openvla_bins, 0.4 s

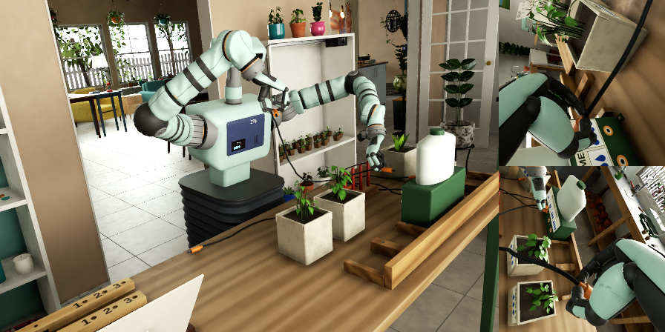R 69 -135 1024, 5 94 33, 100 -3 -8, 0, tips 14 28 91, 16 43 92, 6 38 53. L 423 18 1249, 43 90 -2, 61 -28 74, 0, tips 14 -31 90, 16 -46 92, 5 -38 54. Base. Camera 564, -9 -95 -29

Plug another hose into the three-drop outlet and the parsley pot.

172 80 156 151 90 104 0 129 132 126 129 125 126 128 128 127 152 173 145 131 150 136 0 128 128 128 128 128 128 128 128 128 128 128 128
